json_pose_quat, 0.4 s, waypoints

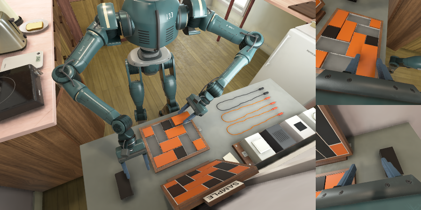R 661 -213 81, 69 10 -72, 14 -99 0, 74. L 451 63 58, 12 -69 -71, -99 -16 -1, 49. Base. Camera 807 -175 739, -55 15 -82, 25 97 1
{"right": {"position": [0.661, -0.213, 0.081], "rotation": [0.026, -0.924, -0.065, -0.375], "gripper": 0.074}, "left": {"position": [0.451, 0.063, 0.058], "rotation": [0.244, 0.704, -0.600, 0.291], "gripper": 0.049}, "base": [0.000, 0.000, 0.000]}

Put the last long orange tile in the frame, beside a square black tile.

{"right": {"position": [0.674, -0.275, 0.075], "rotation": [0.028, -0.922, -0.064, -0.381]}, "left": {"position": [0.448, 0.058, 0.050], "rotation": [0.247, 0.698, -0.607, 0.289], "gripper": 0.041}}
